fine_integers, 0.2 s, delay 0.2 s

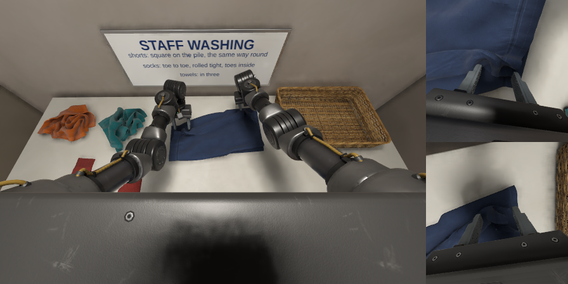R 683 -185 57, 11 -25 -96, -1 -97 25, 60. L 562 158 49, -27 0 -96, -2 100 0, 60. Base. Head 0 63. Camera 114 0 756, 45 0 -89, 0 -100 0
68338,-18527,5659,28861,88,1638,5956,56222,15752,4942,258,-28730,-15,5965,0,0,0,-3,10989

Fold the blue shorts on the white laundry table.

68290,-19008,8743,28854,-57,1956,5956,56885,16116,8042,177,-29319,-11,5965,-10,0,-2,-22,10985
